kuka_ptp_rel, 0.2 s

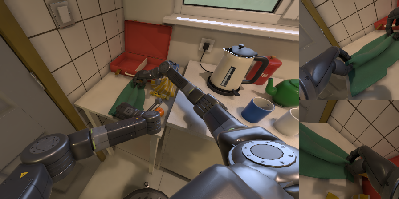R joints 52 38 -33 58 95 -54 -57, 647 -295 870, 26 26 -93, 66 65 37, 1, tips 16 40 123, 23 57 125, 6 57 125, -10 43 56, -22 42 51. L joints 69 -16 -99 76 8 -110 123, 481 -141 872, 50 4 -87, -74 -50 -45, 1, tips 16 -41 122, 23 -58 125, 5 -57 124, -10 -43 56, -22 -42 51. Torso joints 284. Base. Head -30 44. Camera 87 -45 1376, 59 -36 -72, -50 -86 2

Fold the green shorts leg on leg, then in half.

R: PTP_REL {A1 -0.03, A2 -0.06, A3 0.00, A4 -0.14, A5 0.05, A6 0.02, A7 -0.14}
R: GRIP(0.0)
L: PTP_REL {A1 -0.54, A2 0.03, A3 0.30, A4 -0.07, A5 -0.70, A6 -0.02, A7 -0.33}
L: GRIP(0.0)
